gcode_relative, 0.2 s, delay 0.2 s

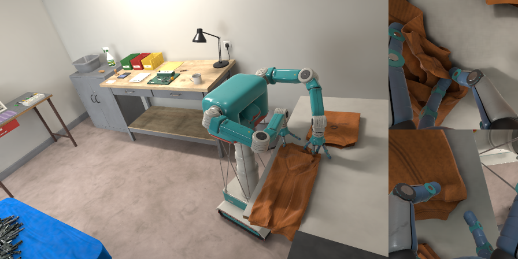R 307 43 840, 1 0 -100, -60 80 -1, 47, tips 0 -30 123, 96 0 108, 0 30 124, -96 0 108. L 507 68 814, -2 -11 -99, 9 99 -11, 0, tips 0 1 122, 76 0 122, 0 -12 122, -82 0 119. Base. Camera 1098 -1196 2000, -68 50 -54, 69 68 -23

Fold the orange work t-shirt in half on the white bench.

G4 P0
